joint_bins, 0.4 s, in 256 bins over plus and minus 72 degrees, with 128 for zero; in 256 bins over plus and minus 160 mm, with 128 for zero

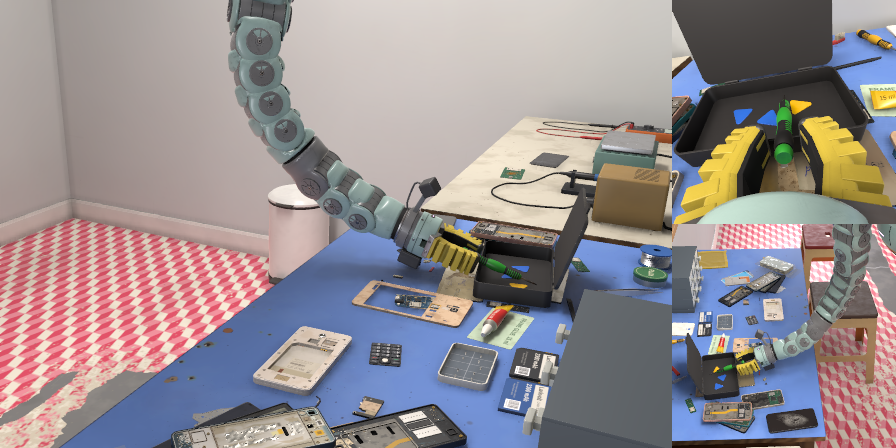R joints -37 -3 6 13 50 11 159, 580 40 39, 94 12 -31, 12 -99 -1, 28. Torso joints 723. Camera 824 -1044 472, -38 86 -33, 91 41 3

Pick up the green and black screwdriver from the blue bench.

128 128 128 128 128 128 128 0 128
